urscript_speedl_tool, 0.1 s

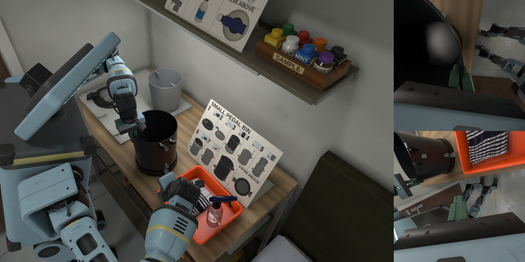R -73 883 569, -35 77 53, 47 63 -61, 0. L -226 938 856, 3 100 1, -85 4 -53, 4. Base. Camera 1137, 3 72 70, 100 -5 0

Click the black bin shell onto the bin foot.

speedl(in_tool([0.000, 0.000, 0.000, 0.00, 0.00, 0.00]), a=5) # right
rq_move(255) # right
speedl(in_tool([0.000, 0.000, 0.000, 0.00, 0.00, 0.00]), a=5) # left
rq_move(202) # left
set_base([0.000, 0.000, 0.00])
